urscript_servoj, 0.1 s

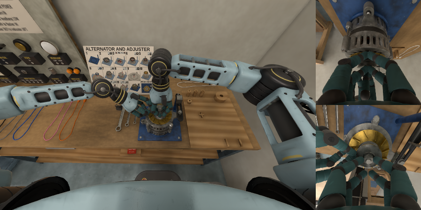R joints 87 20 -85 101 -85 97 -22, 384 -10 168, -14 -3 -99, 23 -97 0, 18, tips 19 -17 131, 19 18 131, -19 8 131, -19 -10 131. L joints 90 57 -105 119 -66 39 45, 404 46 142, 0 -72 -70, 100 0 1, 0, tips 19 3 130, 19 -6 131, -19 -5 129, -19 4 129. Torso joints 741. Base. Head 0 54. Camera 125 6 579, 58 0 -81, 0 -100 0
servoj([1.5202, 0.3473, -1.4894, 1.7637, -1.4748, 1.6894, -0.3760]) # right
rq_move(213) # right
set_thumb([0.019, -0.017, 0.131]) # right
set_index([0.019, 0.018, 0.131]) # right
set_middle([-0.019, 0.008, 0.131]) # right
set_ring([-0.019, -0.010, 0.131]) # right
servoj([1.5719, 0.9921, -1.8368, 2.0771, -1.1575, 0.6730, 0.7794]) # left
rq_move(255) # left
set_thumb([0.019, 0.003, 0.130]) # left
set_index([0.019, -0.006, 0.131]) # left
set_middle([-0.019, -0.005, 0.129]) # left
set_ring([-0.019, 0.004, 0.129]) # left
set_torso([0.741])
set_base([0.000, 0.000, 0.0000])
set_head([0.0015, 0.9498])

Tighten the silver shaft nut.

servoj([1.5199, 0.3527, -1.4883, 1.7651, -1.4740, 1.6894, -0.3798]) # right
rq_move(212) # right
set_thumb([0.019, -0.018, 0.131]) # right
set_middle([-0.019, 0.004, 0.131]) # right
set_ring([-0.019, -0.006, 0.132]) # right
servoj([1.5747, 0.9619, -1.8513, 2.0691, -1.1818, 0.6667, 0.8125]) # left
set_thumb([0.019, -0.027, 0.108]) # left
set_index([0.019, 0.037, 0.093]) # left
set_middle([-0.019, 0.034, 0.095]) # left
set_ring([-0.019, -0.034, 0.095]) # left
set_base([0.000, 0.000, 0.0001])
set_head([-0.0001, 0.9497])
